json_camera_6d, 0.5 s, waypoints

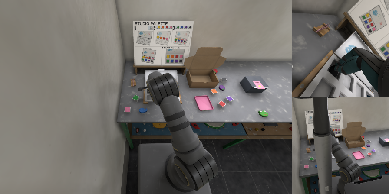R 29 -54 914, 0 59 81, 0 -81 59, 0, tips 13 33 104, 17 42 105, 3 45 105. Base. Head -1 54. Camera 731, 0 -59 -81
{"arm": {"position": [0.029, -0.054, 0.914], "rotation": [-1.000, -0.001, 0.005, 0.004, -0.809, 0.588], "gripper": 0.000, "thumb": [0.013, 0.033, 0.104], "index": [0.017, 0.042, 0.105], "middle": [0.003, 0.045, 0.105]}, "base": [0.000, 0.000, 0.000], "head": [-0.025, 0.942]}

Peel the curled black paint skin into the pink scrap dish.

{"arm": {"position": [0.029, -0.057, 0.910], "rotation": [-1.000, -0.001, 0.005, 0.004, -0.809, 0.588], "gripper": 0.000, "thumb": [0.014, 0.044, 0.101], "index": [0.017, 0.038, 0.104], "middle": [0.003, 0.041, 0.104]}, "base": [0.000, 0.000, 0.000], "head": [-0.026, 0.942]}
